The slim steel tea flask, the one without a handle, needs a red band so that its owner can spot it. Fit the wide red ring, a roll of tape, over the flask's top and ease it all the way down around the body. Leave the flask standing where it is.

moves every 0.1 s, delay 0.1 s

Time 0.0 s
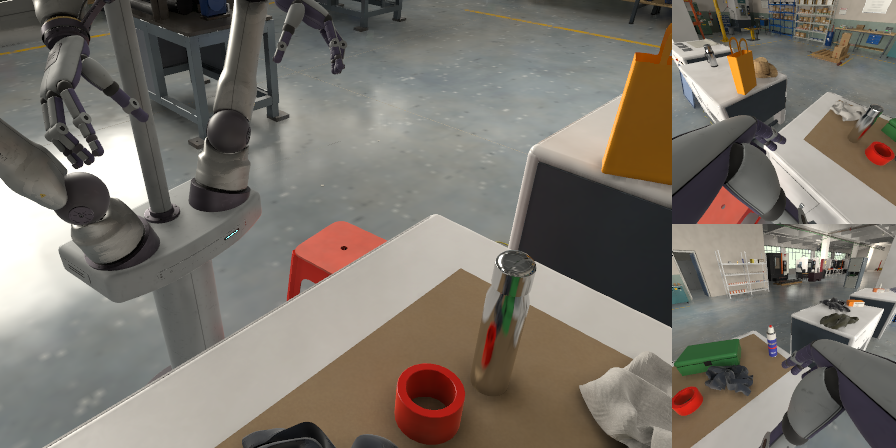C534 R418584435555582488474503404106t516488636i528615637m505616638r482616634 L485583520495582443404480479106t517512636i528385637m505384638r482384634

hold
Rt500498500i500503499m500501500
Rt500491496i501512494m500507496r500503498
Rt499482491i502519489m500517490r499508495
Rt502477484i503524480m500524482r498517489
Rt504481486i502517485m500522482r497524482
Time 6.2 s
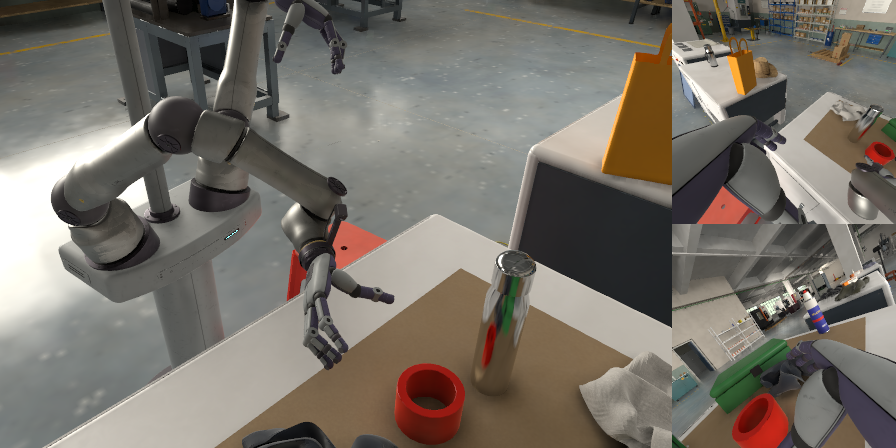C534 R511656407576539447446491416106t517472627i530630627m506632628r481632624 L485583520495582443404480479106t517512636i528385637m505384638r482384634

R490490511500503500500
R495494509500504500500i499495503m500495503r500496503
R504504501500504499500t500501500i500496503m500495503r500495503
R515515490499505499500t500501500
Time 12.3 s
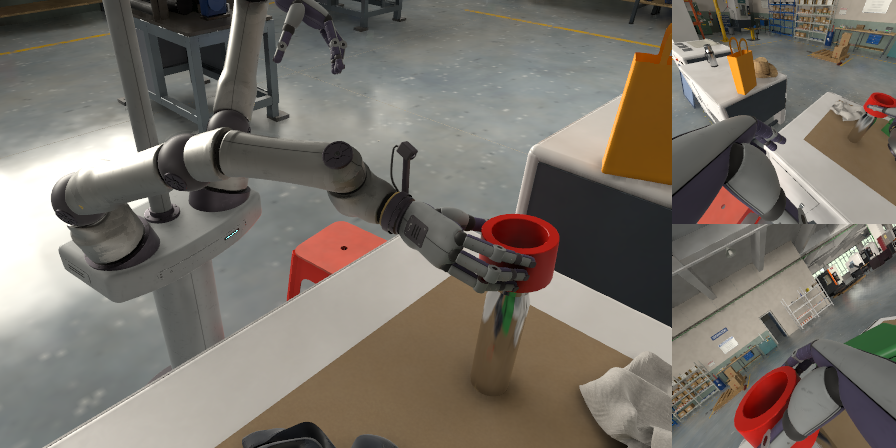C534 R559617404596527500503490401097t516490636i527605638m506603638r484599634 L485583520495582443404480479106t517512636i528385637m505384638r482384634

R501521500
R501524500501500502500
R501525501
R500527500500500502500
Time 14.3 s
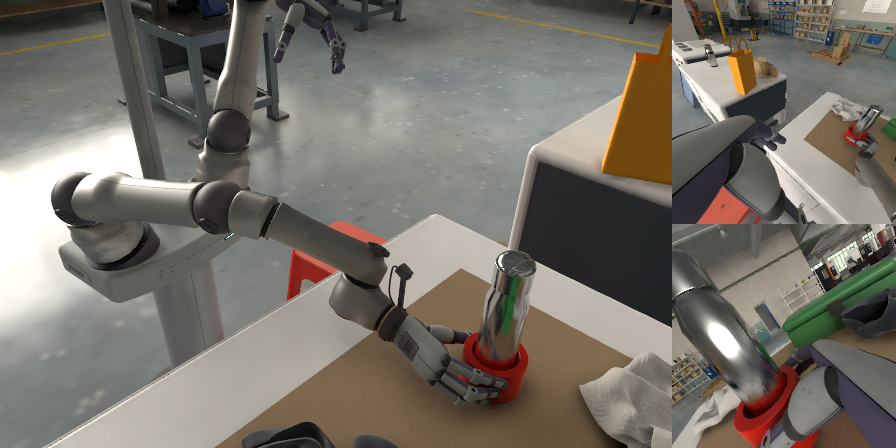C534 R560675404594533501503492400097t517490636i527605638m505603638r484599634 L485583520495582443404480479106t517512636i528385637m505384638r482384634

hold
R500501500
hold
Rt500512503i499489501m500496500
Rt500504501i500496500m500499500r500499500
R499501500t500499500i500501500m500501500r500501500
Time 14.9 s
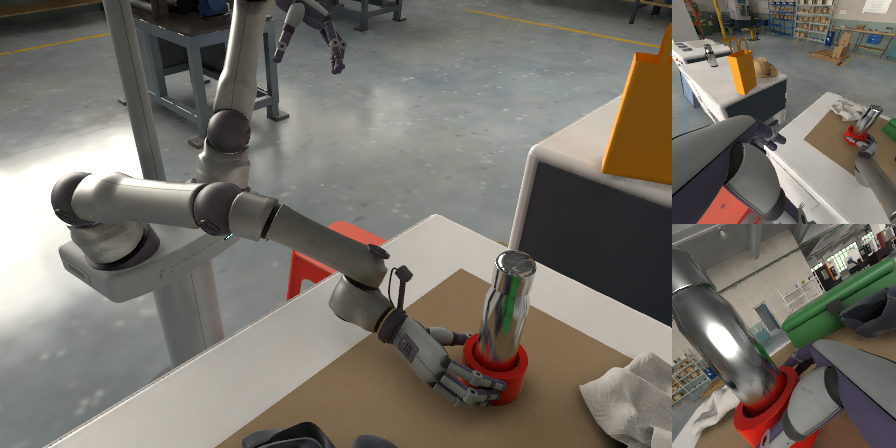C534 R560676404594533501503492400098t517489636i527605638m505603638r484599634 L485583520495582443404480479106t517512636i528385637m505384638r482384634

Rt500499500i500501500m500502500r500502500
Rt500499499i500502500m500502500r500503500
R499500500t500498499i500502500m500503500r500503500
R498499500t499495497i501506500m500507500r499507500
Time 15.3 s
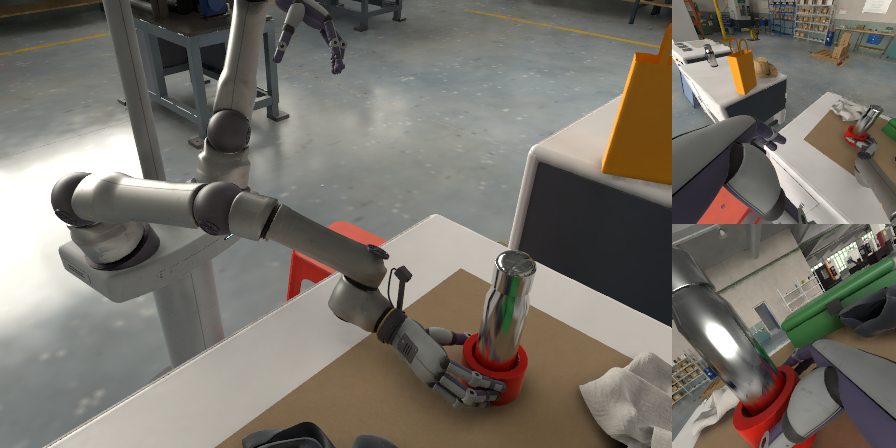C534 R560676404594533501503493400101t518488636i528607638m506605638r484601634 L485583520495582443404480479106t517512636i528385637m506384638r482384634

R494495500t499488494i501514496m500516497r499514498
R488491500t497489494i501514495m500517495r498519496
R482486500t499494496r498516495
R478484500t500500499
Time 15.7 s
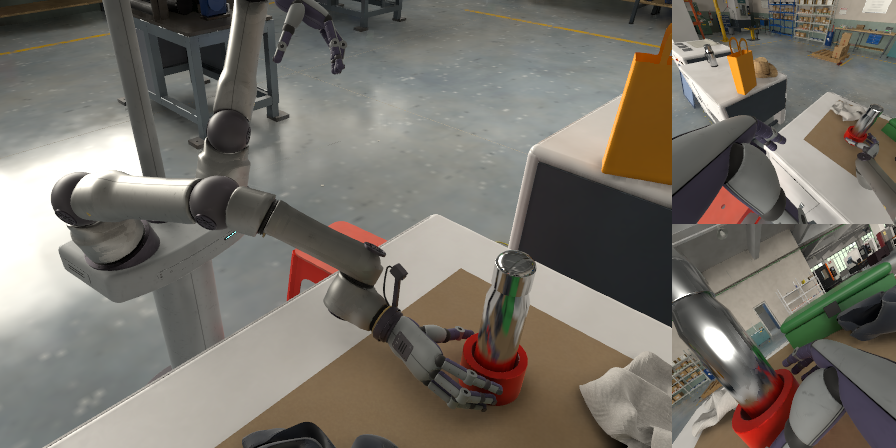C534 R556673404594533500503492400106t516477630i529621634m505622634r482618631 L485583520495582443404480479106t517512636i528385637m506384638r482384634

R472479500t502503501i500501499
R469476500
R467473499t500501501
R468474499
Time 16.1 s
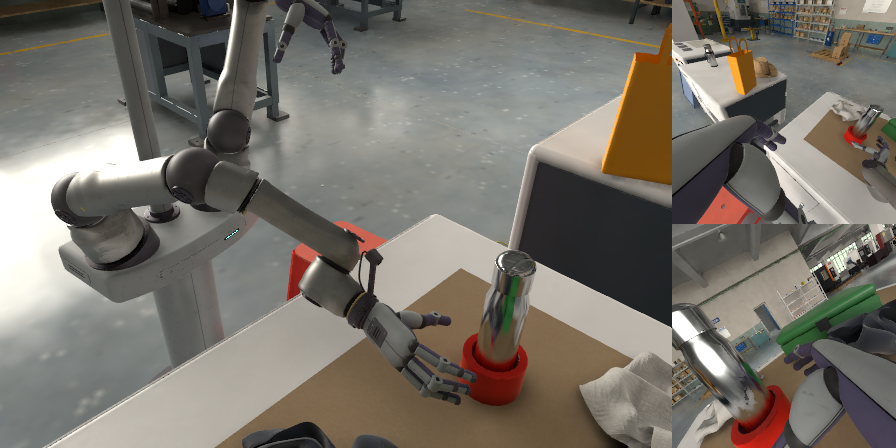C534 R543664404594533500503492400106t517479630i529623632m505624633r482624629 L485583520495582443404480479106t517512636i528385637m505384638r482384634

R471475499
R476478500
R481483500
R486487500
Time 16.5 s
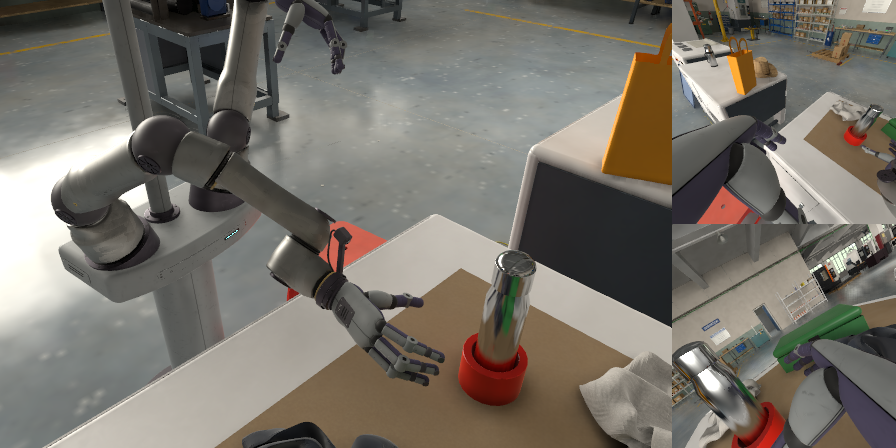C534 R531653404594533500503492400106t517479631i529623632m505624633r482624629 L485583520495582443404480479106t517512636i528385637m506384638r482384634

R493493499
hold
R500500500
hold
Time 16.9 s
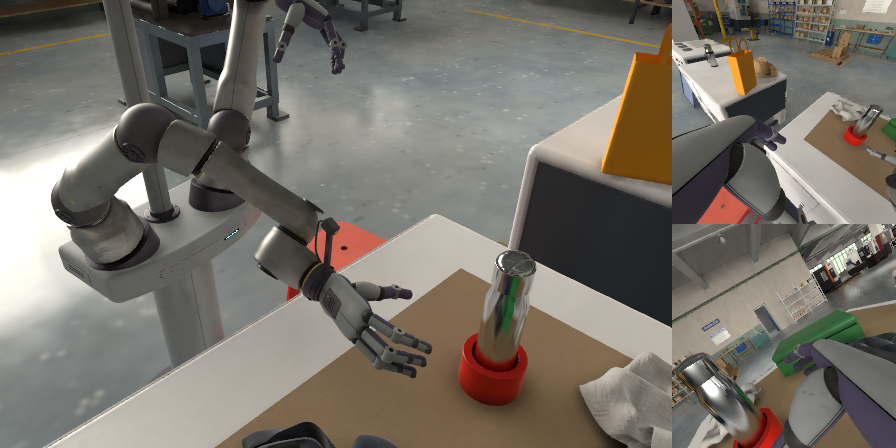C534 R529651403594533500503492400106t517479631i529623632m505624633r482624629 L485583520495582443404480479106t517512636i528385637m505384638r482384634

hold
hold
hold
hold
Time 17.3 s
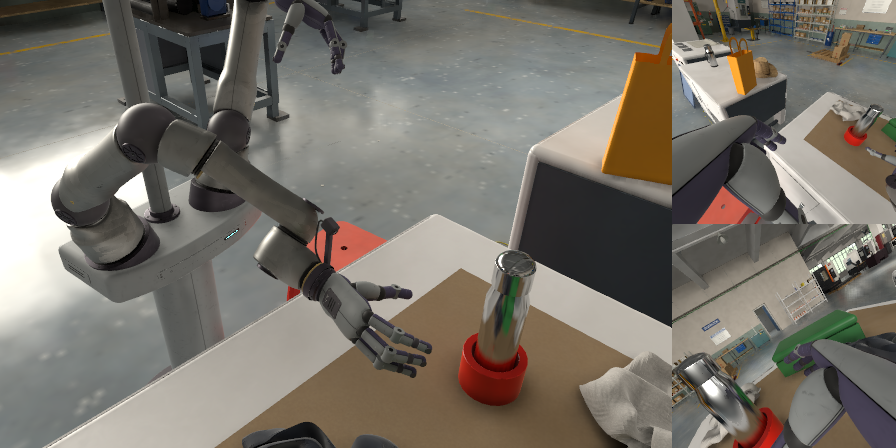C534 R529651404594533500503492400106t517479631i529623632m506624633r482624629 L485583520495582443404480479106t517512636i528385637m506384638r482384634

hold
hold
hold
hold
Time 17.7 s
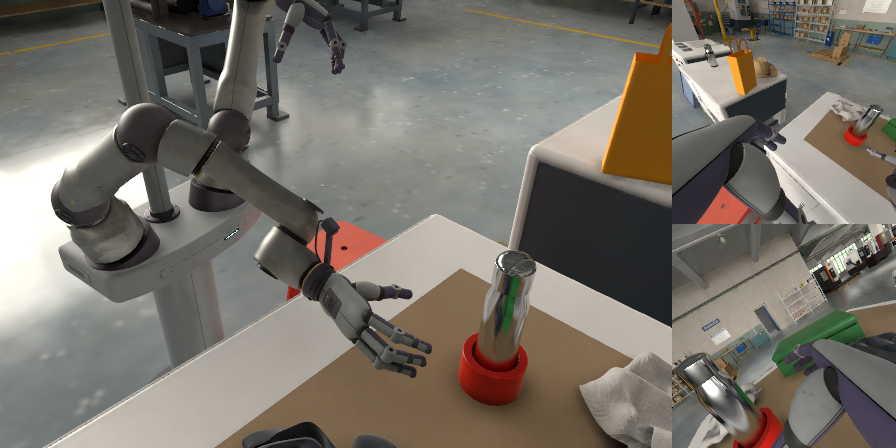C534 R529651404594533500503492400106t517479631i529623632m505624633r482624629 L485583520495582443404480479106t517512636i528385637m505384638r482384634

done
